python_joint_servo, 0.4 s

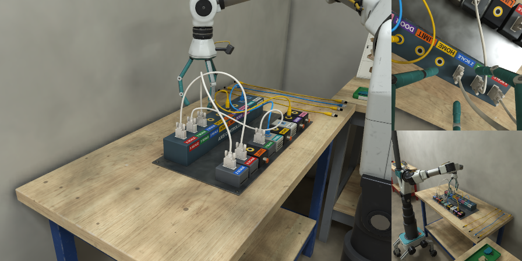R joints 116 41 -123 86 -70 75 127, 575 -198 151, 0 0 -100, 0 100 0, 79, tips 0 -46 200, 39 23 200, -40 23 200. Torso joints 374. Base. Camera -17 684 532, 52 -75 -41, -82 -57 0
arm.servo_j([2.020, 0.708, -2.151, 1.497, -1.224, 1.317, 2.220])
arm.gripper.move(0.079)
arm.move_thumb(0.000, -0.046, 0.200)
arm.move_index(0.039, 0.023, 0.200)
arm.move_middle(-0.040, 0.023, 0.200)
torso.move(0.374)
base.move(0.000, 0.000, 0.000)

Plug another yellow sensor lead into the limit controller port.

arm.servo_j([2.073, 0.707, -2.127, 1.489, -1.200, 1.385, 2.206])
arm.gripper.move(0.080)
arm.move_index(0.040, 0.023, 0.200)
arm.move_middle(-0.041, 0.023, 0.200)
